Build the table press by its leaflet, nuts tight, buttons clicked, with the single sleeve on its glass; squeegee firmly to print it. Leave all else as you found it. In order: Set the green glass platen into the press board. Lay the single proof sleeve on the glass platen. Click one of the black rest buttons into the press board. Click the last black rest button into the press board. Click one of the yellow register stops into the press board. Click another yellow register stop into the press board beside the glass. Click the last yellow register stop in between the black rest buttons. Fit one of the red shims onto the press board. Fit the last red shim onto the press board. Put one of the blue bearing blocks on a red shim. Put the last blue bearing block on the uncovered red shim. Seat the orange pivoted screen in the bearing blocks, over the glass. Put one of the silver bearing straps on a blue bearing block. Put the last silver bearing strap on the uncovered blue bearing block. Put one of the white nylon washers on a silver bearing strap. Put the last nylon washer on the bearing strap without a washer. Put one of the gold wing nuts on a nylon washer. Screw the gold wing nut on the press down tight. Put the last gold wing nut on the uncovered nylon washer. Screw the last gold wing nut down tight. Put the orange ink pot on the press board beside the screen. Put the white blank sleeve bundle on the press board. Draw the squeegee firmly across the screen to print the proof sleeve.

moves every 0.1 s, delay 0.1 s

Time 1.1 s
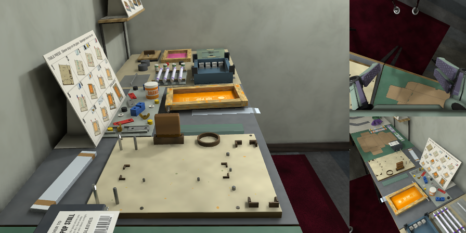C525 R583569334500600500529500404120e650532278

hold
B501498497
B503492490
B506484480
B509476470
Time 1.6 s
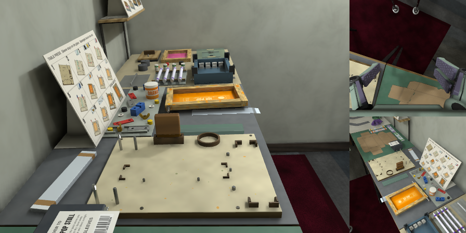C525 R581568338500600500527500404120e648532280

B512470462
B514465455
B514463451
B515461449
